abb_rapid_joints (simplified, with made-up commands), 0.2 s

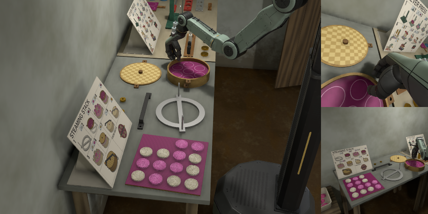R joints 31 31 73 -1 -83 2, 633 -315 75, -23 16 -96, 80 -53 -28, 36, tips 19 28 148, 27 83 150, 5 84 150, -16 84 145. Torso joints 698. Base. Camera 175 1644 1214, 22 -77 -60, -96 -27 0
MoveAbsJ [31.3,30.9,73.1,-0.7,-83.1,2.3], v10, fine, tool0;
g_MoveTo 36.1;
Set_thumb [19.4,28.4,148.4];
Set_index [27.1,83.3,149.9];
Set_middle [5.1,84.0,149.7];
Set_ring [-16.0,84.1,145.4];
Set_torso [698.4];
Set_base [0.0,0.0,0.0];

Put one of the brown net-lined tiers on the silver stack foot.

MoveAbsJ [31.3,30.2,71.7,-0.7,-80.9,2.3], v80, fine, tool0;
g_MoveTo 33.9;
Set_thumb [19.4,30.4,148.4];
Set_index [27.1,81.3,149.9];
Set_middle [5.1,83.0,149.7];
Set_ring [-16.0,82.1,145.4];
Set_base [0.1,0.0,0.0];
